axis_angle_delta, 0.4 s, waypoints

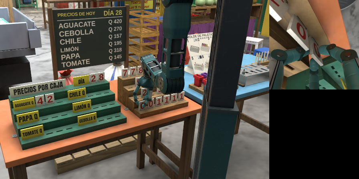R 223 -254 69, 20 16 -96, 32 92 22, 20, tips 0 -18 152, 16 10 152, -16 9 152. Base. Camera 60 1063 709, 14 -91 -39, -99 -16 2

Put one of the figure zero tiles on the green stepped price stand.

position: -0.1 -0.1 -0.2; rotation: 0.90 0.38 -0.23 0.3; gripper: 0.6; thumb: 0.0 0.8 0.0; index: -0.6 -0.4 0.0; middle: 0.6 -0.3 0.0
base: 0.1 0.0 0.0
